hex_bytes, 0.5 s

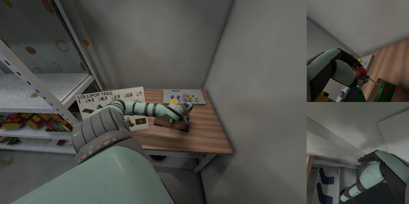R 246 584 -189, -12 27 95, 74 67 -10, 81, tips 13 -10 103, 18 89 104, 3 90 105. L 196 502 425, 26 91 31, -65 40 -64, 18, tips 13 -23 104, 18 -54 105, 3 -53 106. Base. Head 56 42. Camera 640, -4 70 72, 100 5 0

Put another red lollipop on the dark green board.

8038038038008008000008008008008008008008008008007FE80580D800800800F5580080D8068008008008087F47FF800800800800800
